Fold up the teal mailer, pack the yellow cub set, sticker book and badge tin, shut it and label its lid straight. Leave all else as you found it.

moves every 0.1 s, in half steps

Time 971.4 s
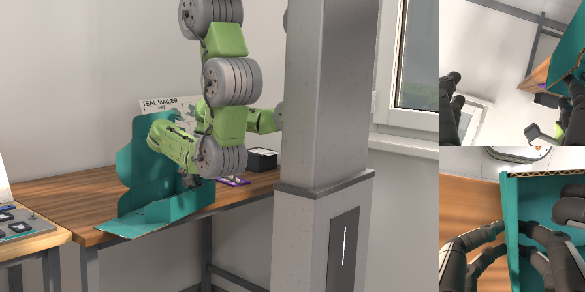C512 R481620656485598491444484419004t518486643i518506642m482507642r482487642e554554618 L501604628564560549427526563126t518577645i518424645m482424645r482577645e499564530

L500500500
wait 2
L500500500
L500502500
hold
L500500500
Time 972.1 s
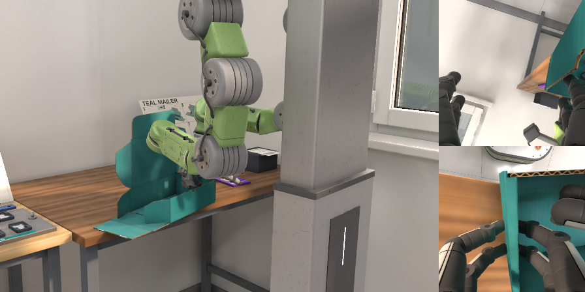C512 R481620656485598492444484419004t518486643i518506642m482507642r482487642e554554618 L501604628563560549427526563126t518577645i518424645m482424645r482577645e499564530

hold
hold
L510500510500498500500
L518500521500496500500
L521502525
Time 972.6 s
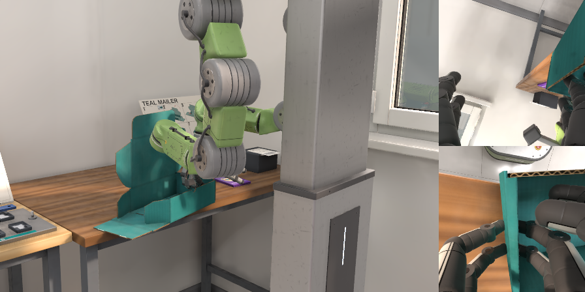C512 R481620656485598492444484419004t518486643i518506642m482507642r482487642e554554618 L503604630563560550426526562126t518577645i518424645m482424645r482577645e499564530

L518506523500498500500
L511512514
L505514503
L502508500
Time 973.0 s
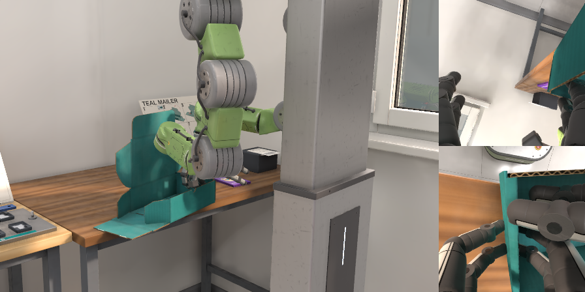C512 R481620656485598492444484419004t518486643i518506642m482507642r482487642e554554618 L505606634562559551425525562126t518577645i518424645m482424645r482576645e497565532

L502506498
hold
hold
L502510498
L502514498
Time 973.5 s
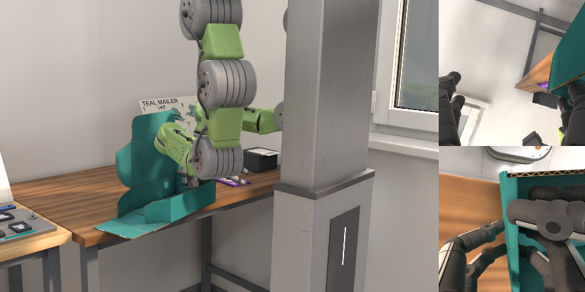C512 R481620656485598492444484419004t518486643i518506642m482507642r482487642e554554618 L505607634562559551425524562126t518577645i518424645m482424645r482576645e497565531

L502518498
L502520498
L501522496
L503524493
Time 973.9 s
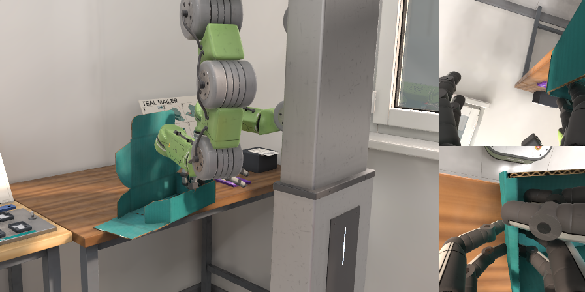C512 R481620656485598492444484419004t518486643i518506642m482507642r482487642e554554619 L505608635562559552425522563126t518577645i518424645m482424645r482575646e497565532

hold
Rm499482491 Lr500502499
hold
hold
L501522492r500502499
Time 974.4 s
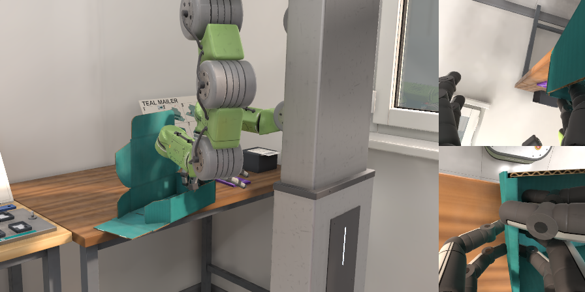C512 R481620656485598492444484419004t518486643i518506642m482507642r482487642e554554619 L505608635561559553425521563126t518577645i518424645m482424645r482575646e497565531

L501526492
L503526491r500503499
hold
L502524489
Lr500504498
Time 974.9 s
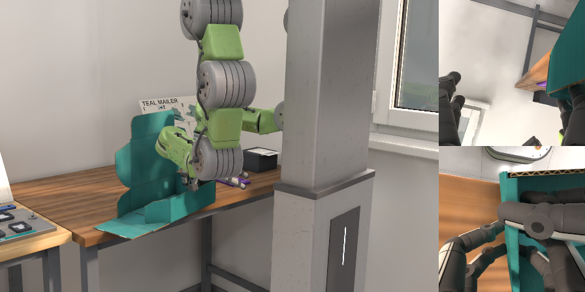C512 R481620656485598492444484419004t518486643i518506642m482507642r482487642e554554619 L505609635561559553425519564126t518577645i518424645m482424645r482575646e497566532

hold
L502528489
L502532489r500505498
L502532489r500505499
hold
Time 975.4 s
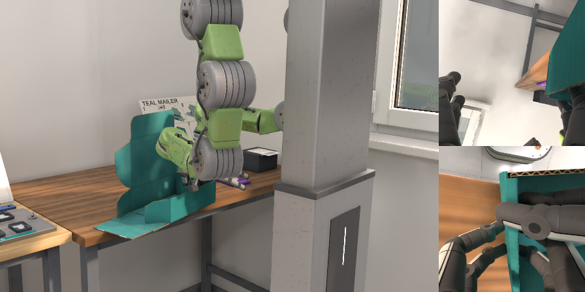C512 R481620656484598492444484419004t518486643i518506642m482507642r482487642e554554619 L505609635561558554426518564126t518577645i518424645m482424645r482575646e497566532

hold
Lr500505498
L500526488r500505498
L500512488
L500496486
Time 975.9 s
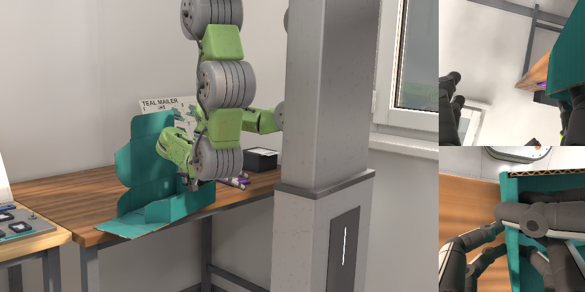C512 R481620656484598491444484419004t518486643i518506642m482507642r482488642e554554619 L505609635561559553426519564126t518577645i518424645m482424645r482576646e497566532

L498484488r500505498
L496478489r500504498
L496484491
L497492494r500499500
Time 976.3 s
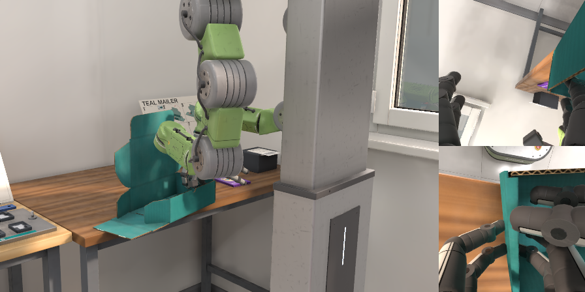C512 R481620656485598491444484419004t518486643i518506642m482507642r482487642e554554618 L505606633562560551426525562126t518577645i518424645m482424645r482581644e498565531

L500502498r500497501
L500510498r500496501
L500514498r500497501
L500514498
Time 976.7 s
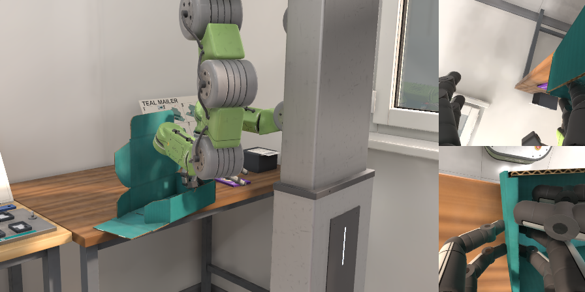C512 R481620656485598491444484419004t518486643i518506642m482507642r482487642e554554618 L504607633562559551425526561126t518577645i518424645m482424645r482577645e498565531

L502516498
L502518498
Lr500498501
hold
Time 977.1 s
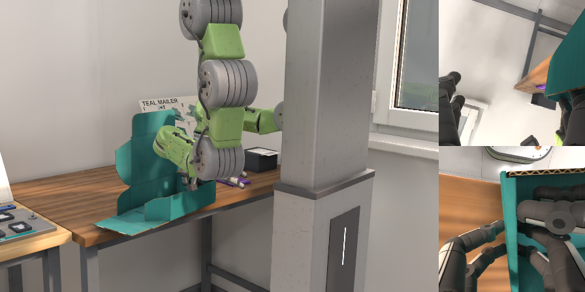C512 R481620656485598492444484419004t518486643i518506642m482507642r482487642e554554618 L504609632561559552425524561126t518577645i518424645m482424645r482578644e498565531

Lr500497502
hold
L500498498t500496501i500502501m500502501r500496502
L488480488t500490501i500508501m500507501r500491502
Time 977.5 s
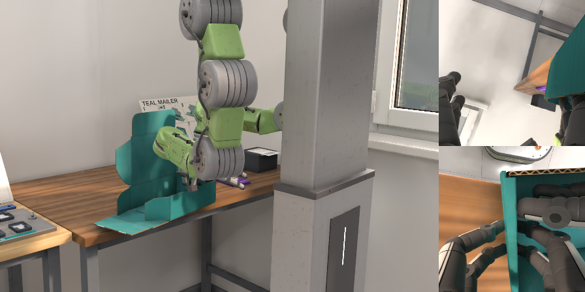C512 R481620656485598491444484419004t518486643i518506642m482507642r482487642e554554618 L504609632562560551425526561126t518576645i518424645m482424645r482578645e498565531

L472462479t500487501i500511501m500511501r500486501
R508512497 L461456474498500502500i500511501m500511501r500489501
L454458480495500509500t500491500i500512500m500513500r500489500
L446472493491500520500t500494500i500512500m500512500r500488500
